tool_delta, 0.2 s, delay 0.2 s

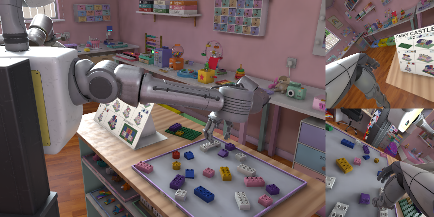R 232 547 1090, 0 100 1, -96 0 -28, 53, tips 13 16 134, 26 85 135, 7 86 135, -11 43 71. L -463 319 1332, 0 100 0, -10 0 -99, 104, tips 9 10 133, 25 -112 135, 6 -113 135, -11 -113 131. Base. Camera 634, 0 36 93, 100 0 0

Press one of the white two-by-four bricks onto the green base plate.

R599469505500501464500t500500500i500500500m500500500r500500500 L500500500500500500500 B500500500
